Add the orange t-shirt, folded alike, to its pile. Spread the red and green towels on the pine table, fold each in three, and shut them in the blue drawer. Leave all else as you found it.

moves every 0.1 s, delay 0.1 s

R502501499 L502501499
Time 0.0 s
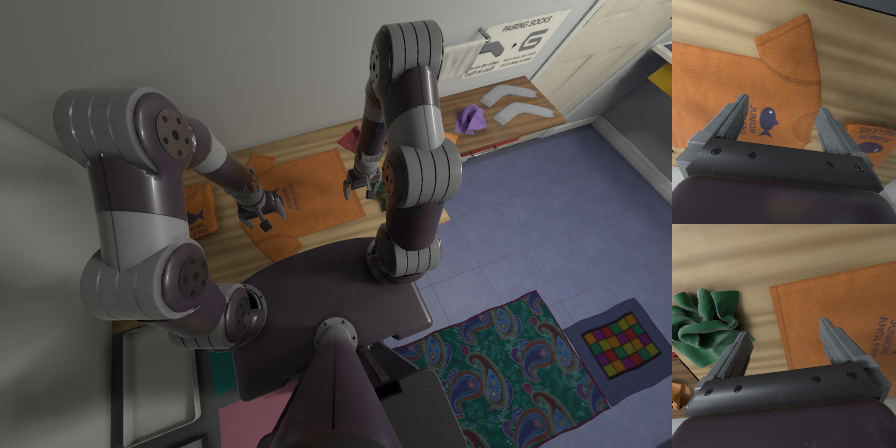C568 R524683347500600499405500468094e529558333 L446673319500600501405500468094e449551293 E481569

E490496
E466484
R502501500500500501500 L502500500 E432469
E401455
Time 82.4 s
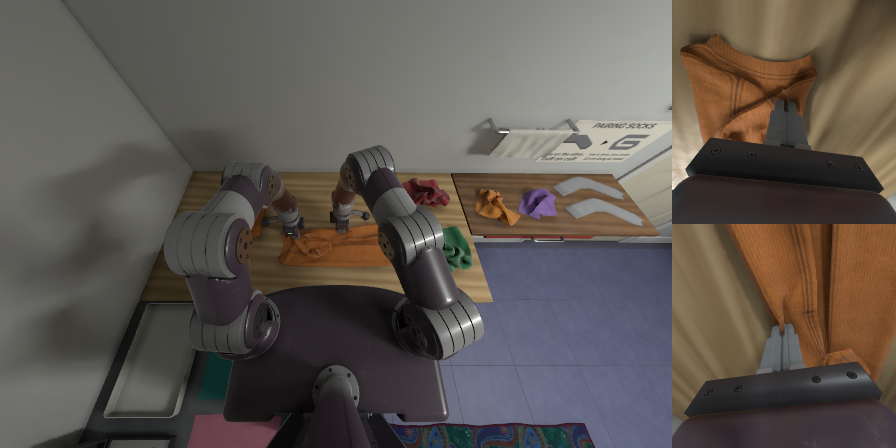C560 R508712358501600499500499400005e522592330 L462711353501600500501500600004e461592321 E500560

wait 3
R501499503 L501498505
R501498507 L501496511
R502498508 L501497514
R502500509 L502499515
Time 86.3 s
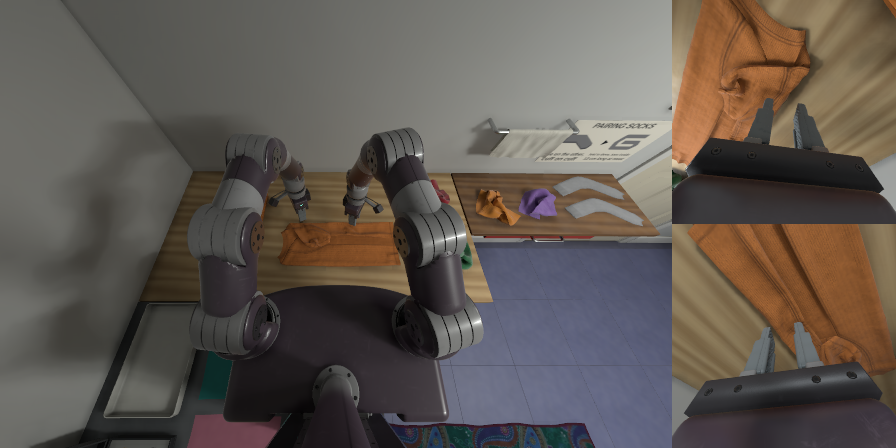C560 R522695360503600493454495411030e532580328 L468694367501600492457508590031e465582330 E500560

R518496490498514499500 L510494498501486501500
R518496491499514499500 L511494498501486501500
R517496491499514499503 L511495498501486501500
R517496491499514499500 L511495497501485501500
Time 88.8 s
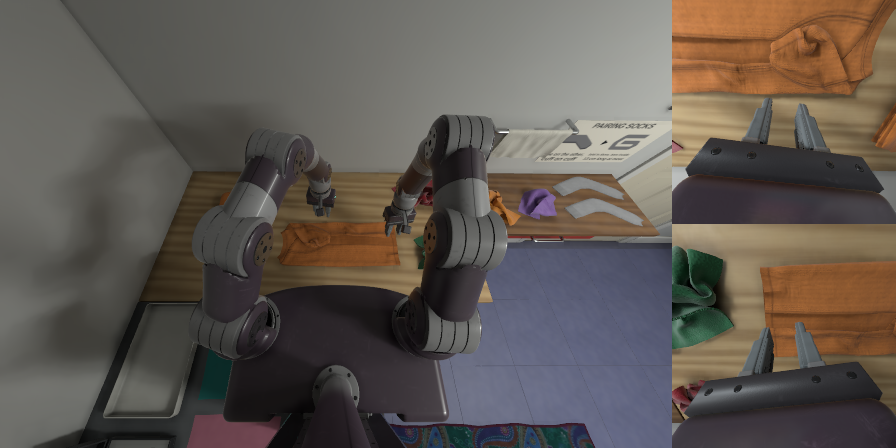C560 R555689344500599487401498484033e557569325 L490687366501600500402501518034e479576324 E500560

B525483499
R502502502499500500500 B515489499
hold
hold
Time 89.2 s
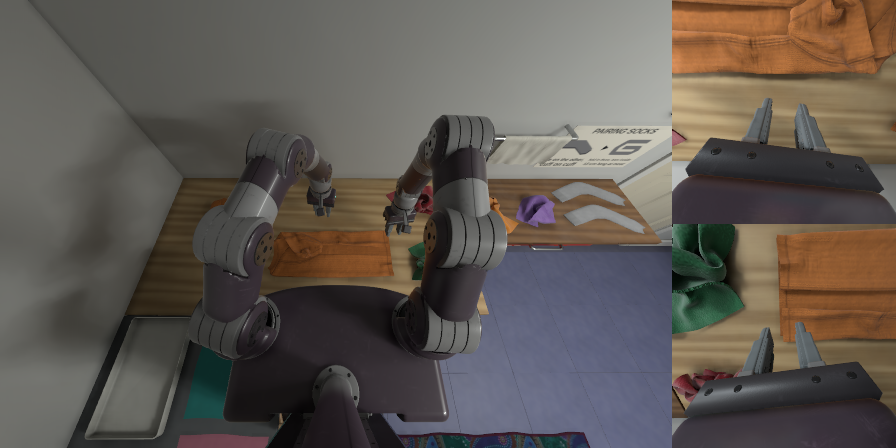C560 R554691342500599485401497484033e554569321 L489688364500600499402501518034e476576320 E500560

hold
hold
hold
hold
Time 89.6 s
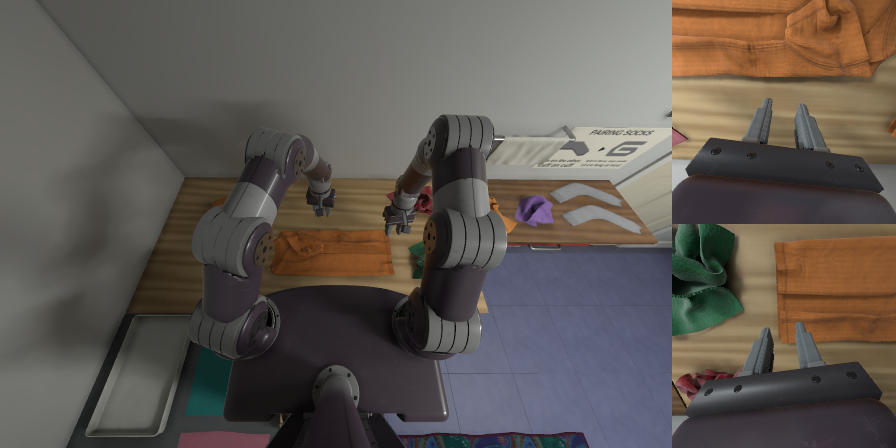C560 R555689344500599486401498484033e557569325 L490687366501600500402501518034e479576325 E500560

hold
hold
hold
R501501499 L503501499
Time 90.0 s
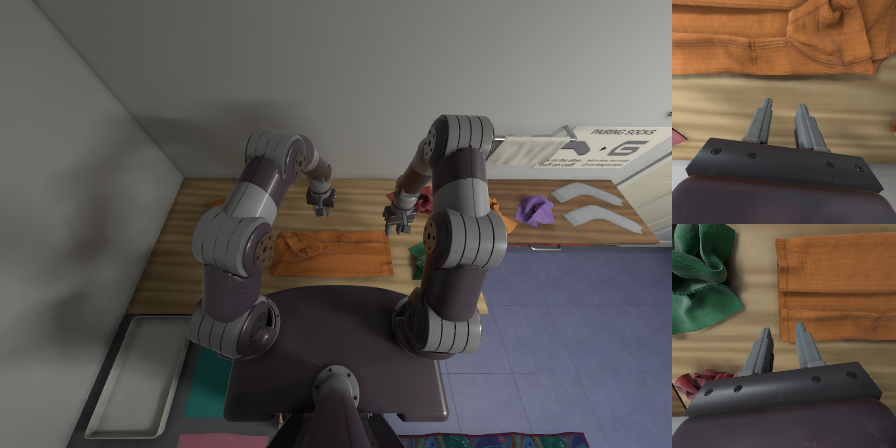C560 R555689343500599486401498484033e556569324 L490687365501600500402501518034e478576323 E500560

R502501496501501500500 L509501498500499500500
R502501491501502500503 L517502496500498500500
R502502486502502500500 L527503494500497500500
R502503482503503500500 L534504493500496500503
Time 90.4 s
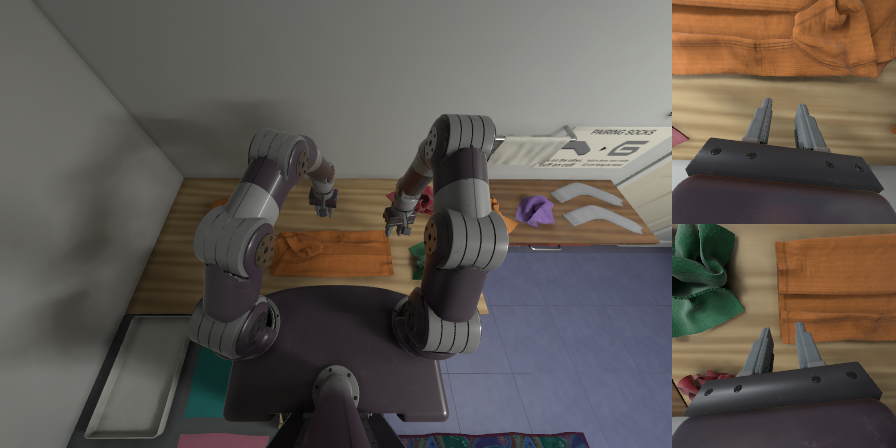C560 R555689342500599487401498485036e556568323 L494687364501600500401501516034e480576322 E500560

R502504482503503500500 L537505493500496500500
R502505482503504500500 L538506493500496500500
R502506482503504500500 L537508493500496500500
R502507482503504500500 L537509494501496500500
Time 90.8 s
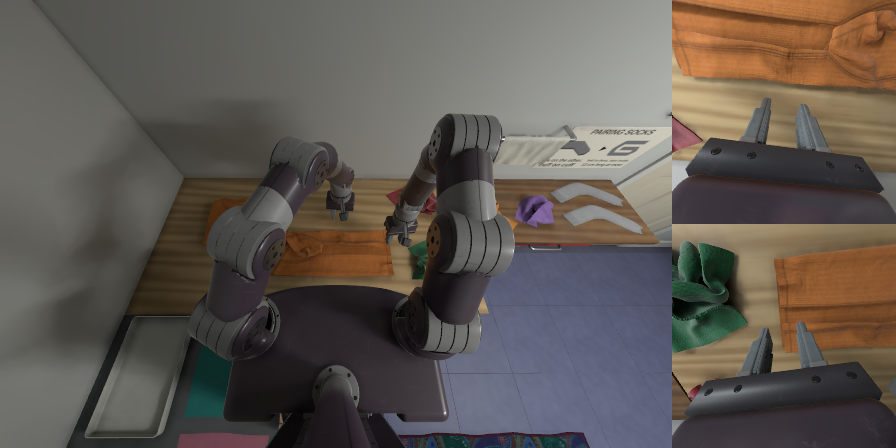C560 R555691334500600491400499490036e556567321 L509689361501600500400501510037e489580321 E500560

R502507483503504500500 L536509495501496500500
R503508483503504500503 L537509495500496499500
R502509485503504500500 L537510496500496499500
R501510485503504500500 L536511496500497500500
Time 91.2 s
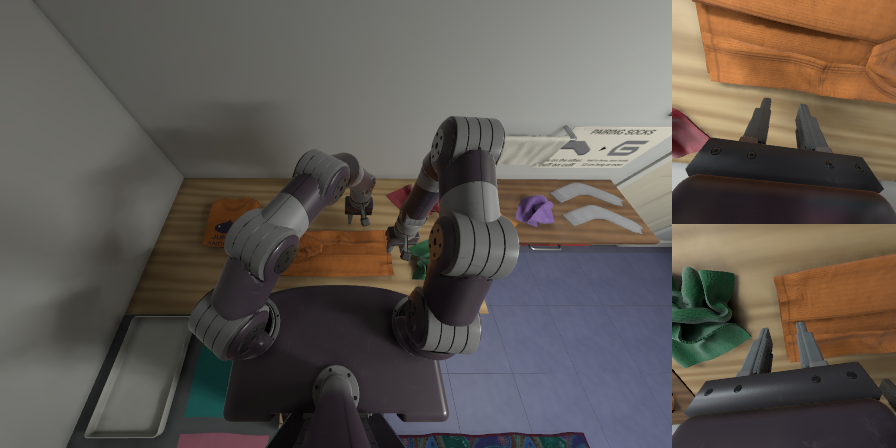C560 R556694327501600496400500496036e557568320 L524693359500600500400500504037e498586319 E500560

R501510485502503500500 L536512496
R502512485502502500500 L536514497
R502515485 L536515498
R502516488 L534516498
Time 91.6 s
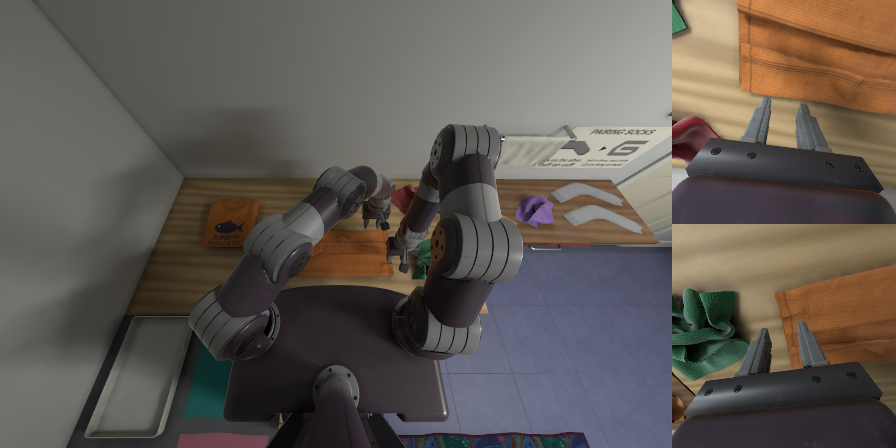C560 R556698320501600500400501501039e558572320 L540698357500600500400500501037e507596318 E500560

R501515491 L530516499
R501513493 L526514500
R501509494 L519510500
R501506496 L513508500
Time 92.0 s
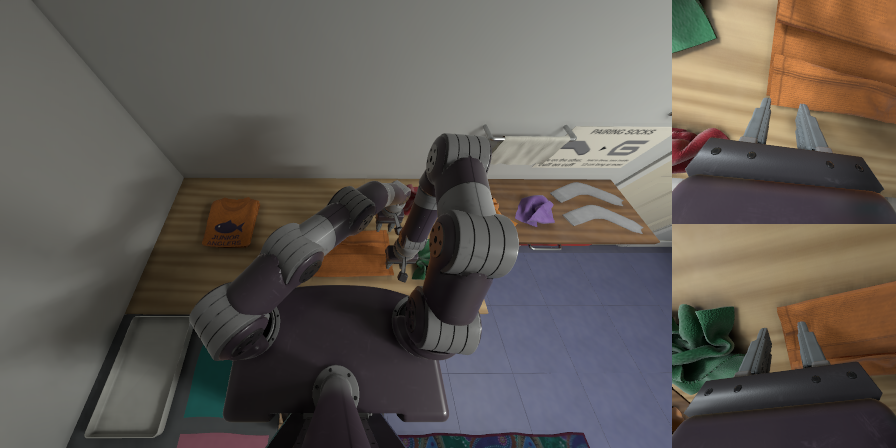C560 R556704316501600500400501501039e559578322 L552704356500600500400500501037e513610316 E500560

R501504498e485504430 L508505500
Re485502429
Re485501429
Re485501429 L502501501
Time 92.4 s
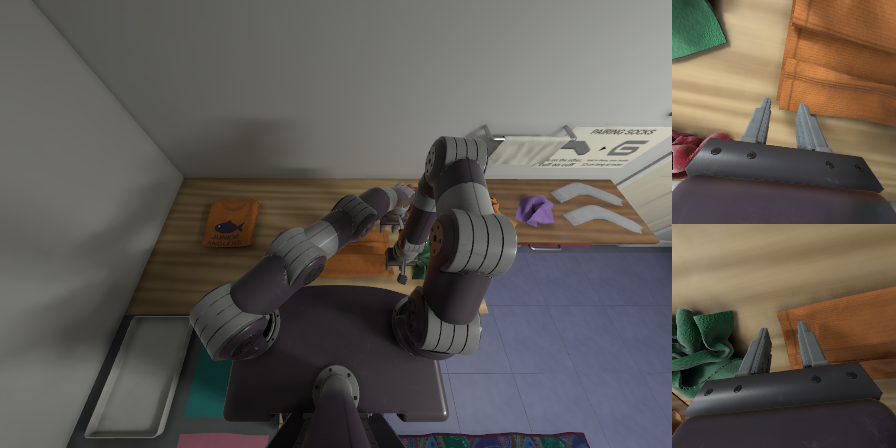C560 R556705316501600500400501501039e559579323 L555706356500600500400500501037e514614315 E500560

Re485501429
Re485501429
Re485501429
Re485501429
Re485501429
Re485501429 L503501501
Re485501429
Re485501429
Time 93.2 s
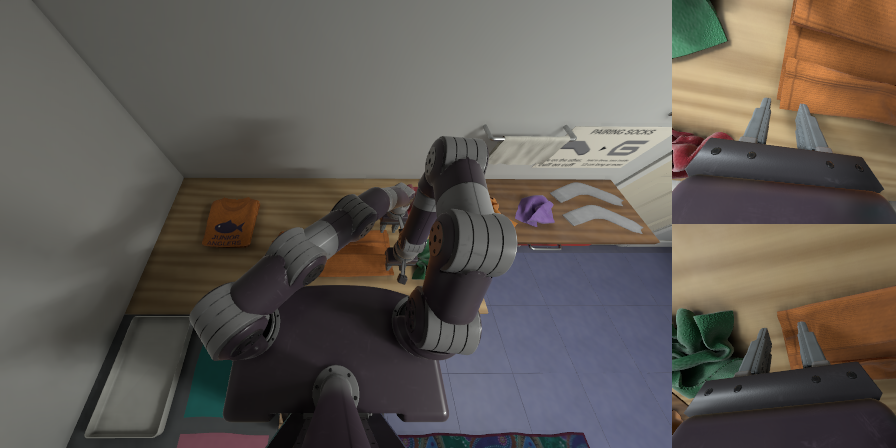C560 R556705316501600500400501501039e559579323 L556705357501600500400501501037e514615315 E500560

Re485501429
Re485501429
Re485501429
Re485501429
Re485501429
Re485501429
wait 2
R500507499 L502507499
R499512498500500500497 L503513497501499499500
R499514499 L503515497
R500513499 L502513498501500499500
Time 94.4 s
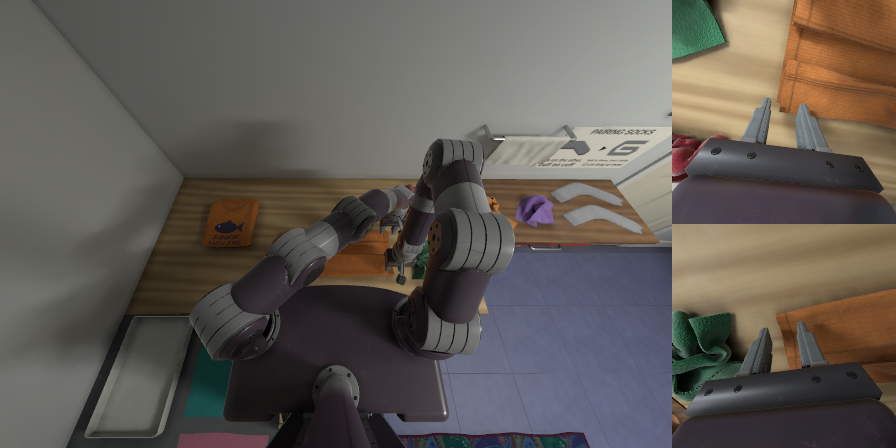C560 R555708315501600500400501501036e559582324 L556708356501600500400501500037e514616315 E500560

R501513499 L502512499
R501512500 L502512499
R501512499 L502511500500500499500
R501511499 L502510501501500499500
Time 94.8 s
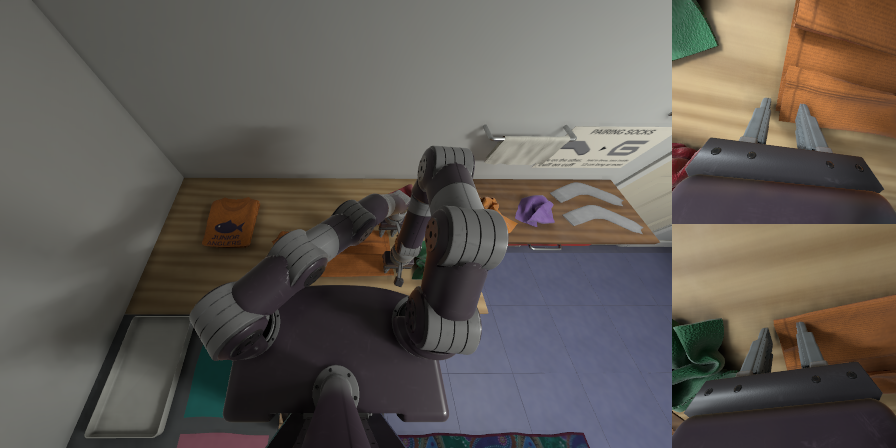C560 R555713315501600500400501501036e558588326 L556713355502600501400502500037e514620314 E500560

R501507498
hold
hold
hold
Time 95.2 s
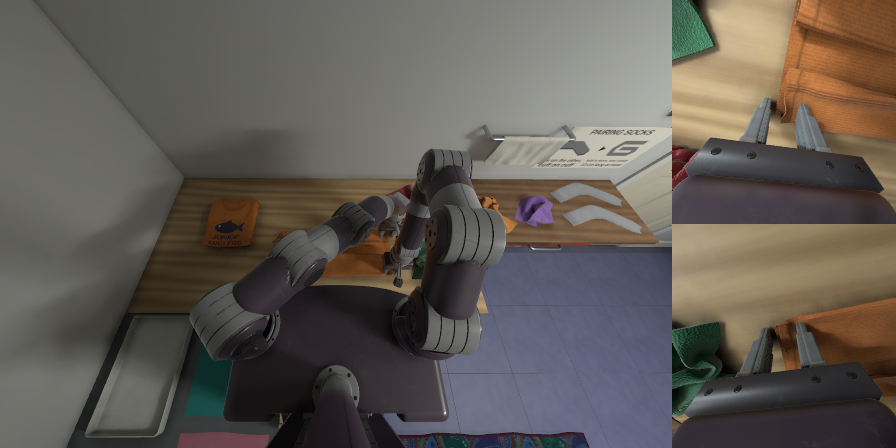C560 R555715316500600500400500501036e559590327 L556715356503600502400503500037e514621315 E500560

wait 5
R501506499
hold
hold
hold
hold
R501506499500499502500 L503506501500500503500
R501506499500499505494 L503506501500500505492
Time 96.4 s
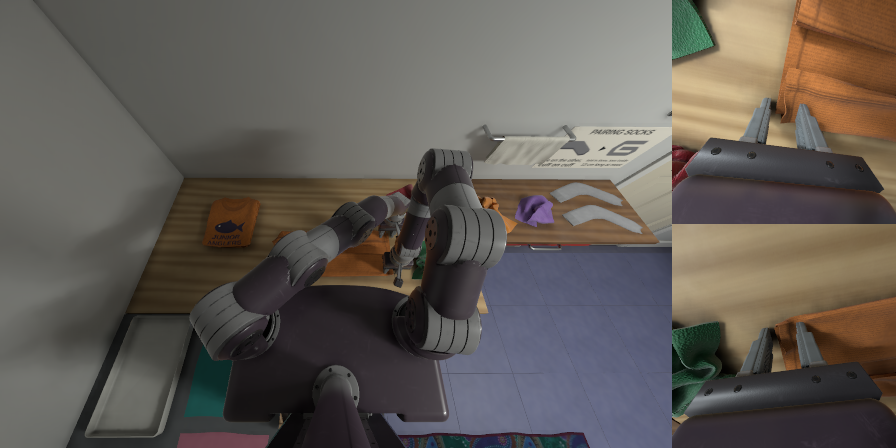C560 R555715316500600500400500501035e559589327 L556714356503600502400503500037e514621315 E500560

L501505501
R499505499500500501492 L500505501500500501485
R498505499 L499505501
R498505499499500499493 L498505501500500500479
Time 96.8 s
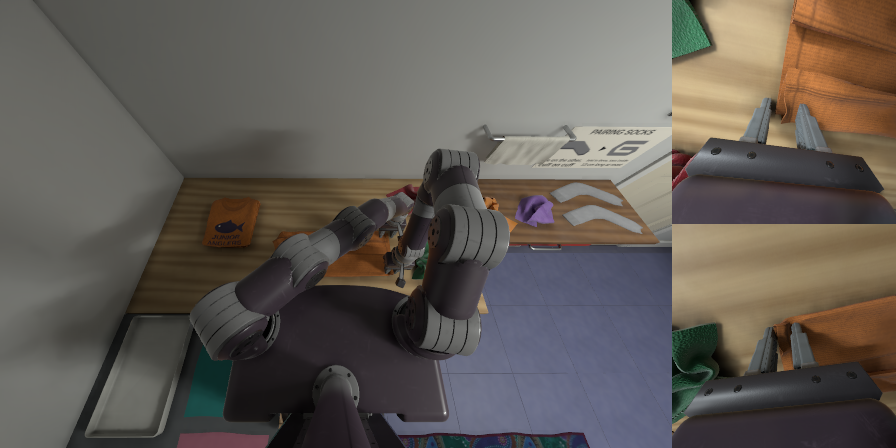C560 R554715316494600500400494501022e562590327 L556715356498600502400498500036e515624314 E500560

R498505499 L498505501500500500500
R498506499500500500494 L498505501500500500494
R497506499 L498505500
R498506499500500500495 L498505500500500501495
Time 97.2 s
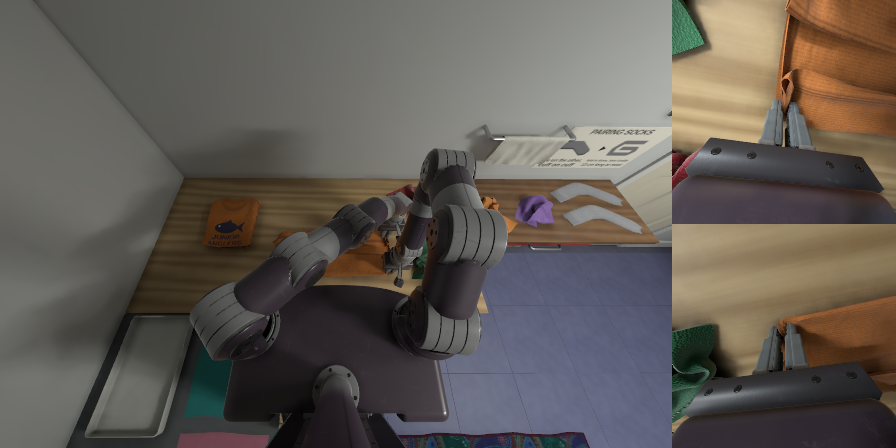C560 R553715316494600500400494501010e561590327 L554715356498600502400498500010e514622315 E500560

R498506499500500500495 L498505500500500501495
R499506499 L498505500
R499506499
R499506499499500500500
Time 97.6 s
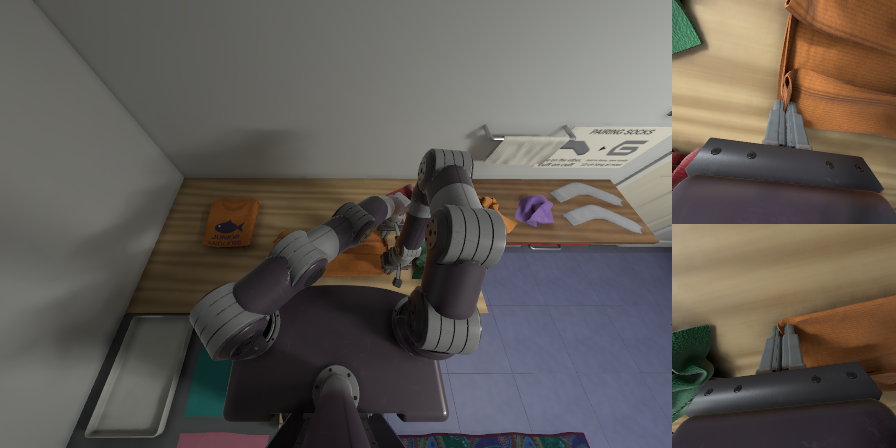C560 R552715316495600501400495501006e559590327 L553715356498600502400498500005e514621315 E500560

L500505501500500500490
hold
hold
hold
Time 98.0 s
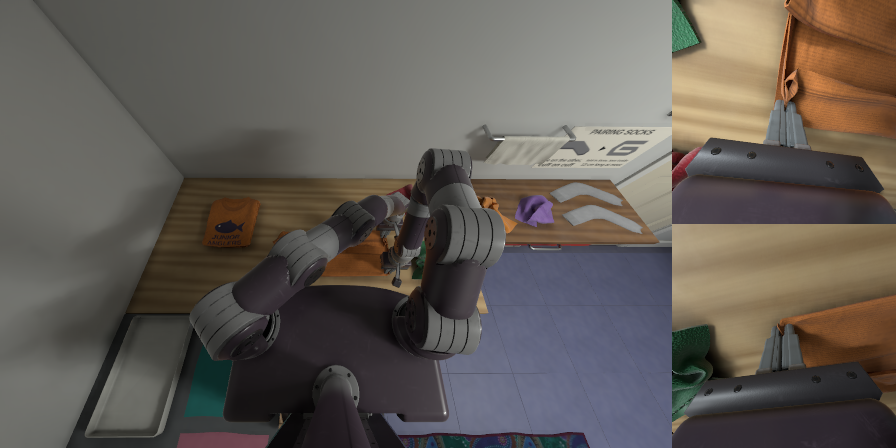C560 R552715316495600500400495501006e559590328 L553714356498600502400498500003e514620315 E500560

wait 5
R501505499
hold
L501506500500500501500
Re486498466 L501505500
R500497499500500499500 L500497500
R498486499 L498486500499500500500
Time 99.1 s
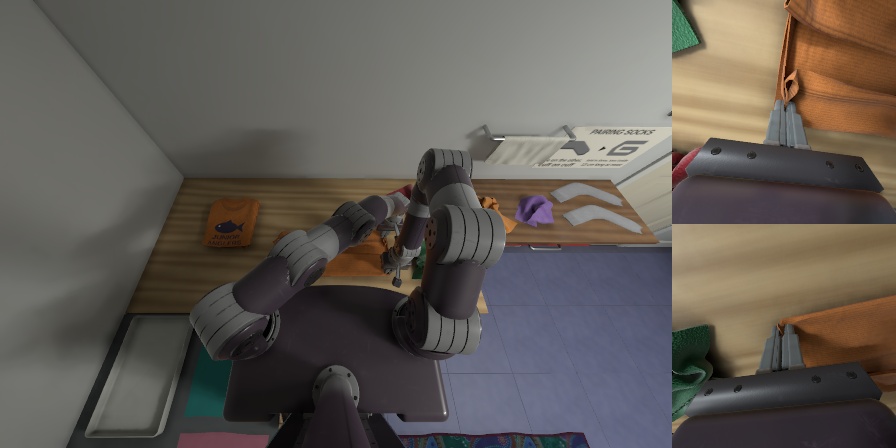C560 R552715316495600500400495501005e559590327 L553714356498600502400498500003e514620315 E500560

R496478499500500498490 L496479500499500499500
R494474498500500498500 L495475500
R493475498500500498500 L493476499499500499500
R492477499 L491477499
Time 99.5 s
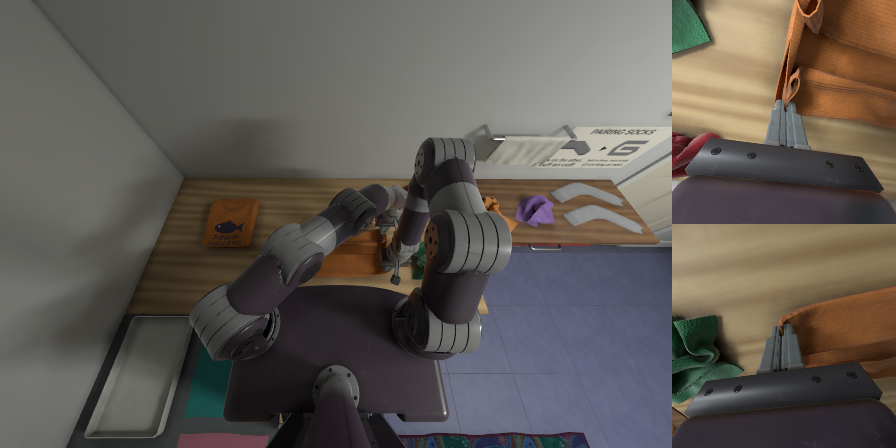C560 R549705315498600500400498501005e554580323 L550704355500600501400500500003e513609315 E500560

R491479499499500499500 L491479500
R490480499499500498500 L491479500499500500500
R489481499 L488481499
R486481499 L486481499500500500500
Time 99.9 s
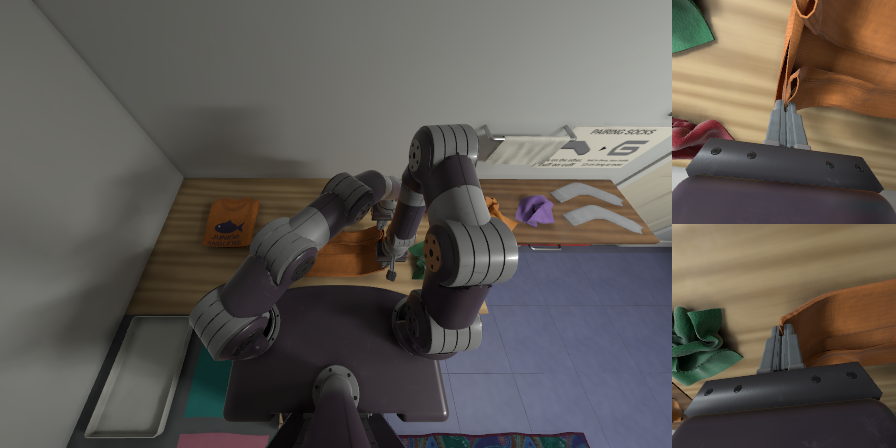C560 R545695315501600500400501501005e547569318 L546694355501600500400501500003e510597315 E500560

R483481499 L484481500
R481482499 L482481500
R479483499 L479482499
R478485498 L477484499
